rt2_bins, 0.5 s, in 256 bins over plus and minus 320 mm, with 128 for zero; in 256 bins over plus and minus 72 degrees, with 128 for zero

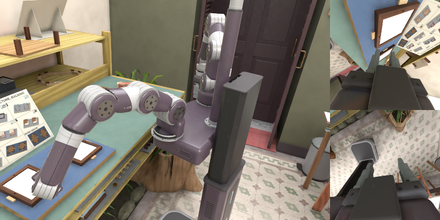R 224 -401 173, 1 -1 -100, -1 -100 1, 71. L 315 570 116, 71 -36 -60, 68 15 71, 31. Base. Camera -390 905 786, 49 -74 -46, -82 -57 6

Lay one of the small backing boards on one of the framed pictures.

0 128 128 128 128 128 128 62 128 128 128 128 128 128 172 130 98 123
